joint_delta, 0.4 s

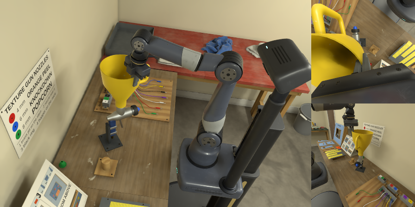R joints 8 8 72 -3 94 -59, 434 -68 460, 10 -7 -99, -76 63 -12, 1. Torso joints 592. Base. Camera 318 822 1186, 1 -73 -68, -99 -11 10

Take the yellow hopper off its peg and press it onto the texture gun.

R499498517496483502499 B500500500
